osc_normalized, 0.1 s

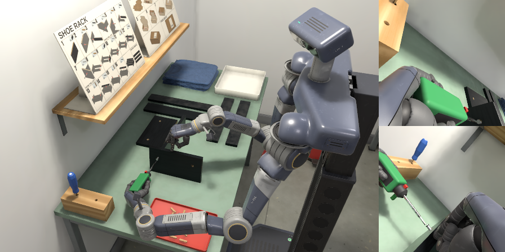R 524 28 144, 35 17 -92, 84 38 38, 0, tips 21 44 80, 17 48 124, 6 44 75, -10 40 66, -22 39 60. L 585 211 100, 1 -99 -10, -97 -4 26, 35, tips 15 -23 124, 20 -73 125, 4 -74 125, -13 -67 122, -28 -69 109. Base. Camera 130 1003 1093, 24 -75 -62, -95 -31 0

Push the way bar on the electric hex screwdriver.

[0.000, 0.000, 0.000, 0.000, 0.000, 0.000, 1.00, 0.000, 0.000, 0.000, -0.001, 0.007, 0.001, 0.000, 0.000, 0.000, 0.000, 0.000, 0.000, 0.000, 0.000, 0.000, 0.001, 0.004, -0.002, 0.000, 0.000, 0.000, 0.58, 0.000, 0.000, 0.000, 0.000, 0.000, 0.000, 0.000, 0.000, 0.000, 0.000, 0.000, 0.000, 0.000, 0.000, 0.000, 0.000, 0.000, 0.000]
